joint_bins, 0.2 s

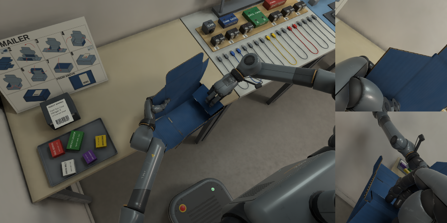R joints 42 69 -68 88 -37 56 79, 483 -149 918, -3 33 -95, -7 94 33, 38, tips 17 19 123, 26 73 125, 6 74 125, -13 40 67. L joints 15 48 -45 108 41 -5 91, 574 50 960, 9 -98 -19, -99 -11 8, 0, tips 17 -41 123, 24 -54 124, 6 -54 125, -13 -54 120. Torso joints 701. Base. Camera 213 315 1791, 34 -26 -90, -49 -87 7

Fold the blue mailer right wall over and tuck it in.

128 128 128 128 128 128 128 92 128 128 128 128 128 128 128 127 127 128 128 128 124 130 126 129 122 142 118 0 128 128 128 128 128 128 128 128 128 128 128 128 128 128 128 128
